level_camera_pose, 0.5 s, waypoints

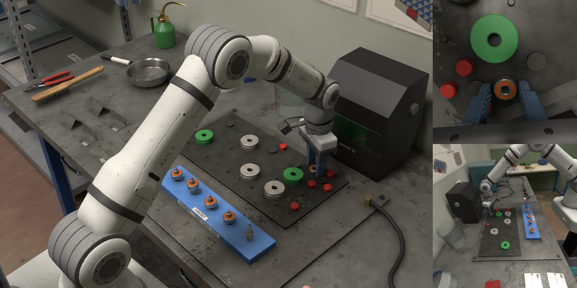R 204 887 1040, 1 100 0, -34 0 94, 36. Base. Camera 1823, -3 61 79, 100 5 0
R551722510501600500466500594036 B500500500

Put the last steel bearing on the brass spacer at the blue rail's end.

R551719510501600500466500594016
